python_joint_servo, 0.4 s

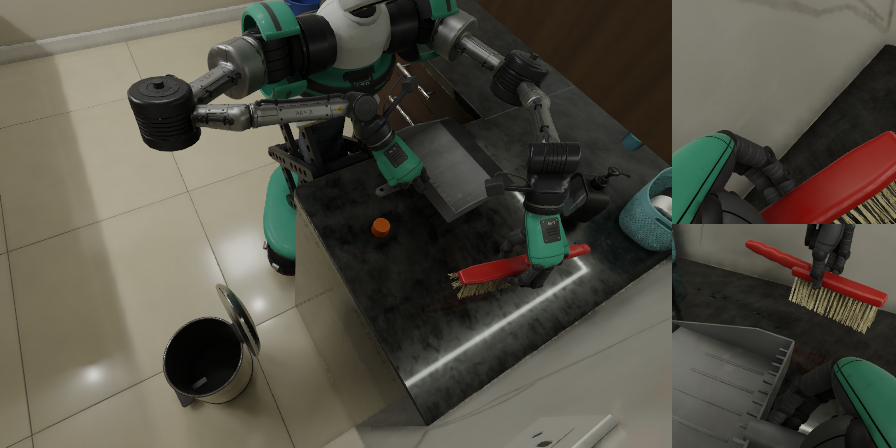R joints 124 60 -101 140 67 -54 98, 422 -24 966, -4 51 -86, 100 7 0, 16, tips 16 31 124, 23 62 126, 7 62 125, -10 43 56, -22 42 50. L joints 104 14 -74 63 63 -74 34, 694 9 987, 0 0 -100, -97 24 0, 30, tips 15 -23 124, 24 -68 125, 6 -68 125, -10 -43 56, -22 -42 51. Torso joints 172. Camera 734 -469 1573, -39 32 -86, 48 87 11
right.servo_j([2.164, 1.044, -1.769, 2.445, 1.165, -0.937, 1.713])
right.gripper.move(0.016)
right.move_thumb(0.016, 0.031, 0.124)
right.move_index(0.023, 0.062, 0.126)
right.move_middle(0.007, 0.062, 0.125)
right.move_ring(-0.010, 0.043, 0.056)
right.move_little(-0.022, 0.042, 0.050)
left.servo_j([1.822, 0.248, -1.298, 1.100, 1.104, -1.296, 0.600])
left.gripper.move(0.030)
left.move_thumb(0.015, -0.023, 0.124)
left.move_index(0.024, -0.068, 0.125)
left.move_middle(0.006, -0.068, 0.125)
left.move_ring(-0.010, -0.043, 0.056)
left.move_little(-0.022, -0.042, 0.051)
torso.move(0.172)

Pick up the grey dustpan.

right.servo_j([2.171, 1.390, -1.806, 2.403, 1.415, -0.838, 1.225])
right.gripper.move(0.002)
right.move_thumb(0.018, 0.057, 0.114)
right.move_index(0.021, 0.047, 0.120)
right.move_middle(0.006, 0.048, 0.119)
right.move_ring(-0.010, 0.044, 0.056)
right.move_little(-0.022, 0.042, 0.051)
left.servo_j([1.823, 0.251, -1.298, 1.105, 1.104, -1.298, 0.602])
left.gripper.move(0.015)
left.move_thumb(0.017, -0.052, 0.115)
left.move_index(0.021, -0.053, 0.121)
left.move_middle(0.005, -0.054, 0.120)
left.move_ring(-0.011, -0.043, 0.056)
left.move_little(-0.021, -0.041, 0.051)
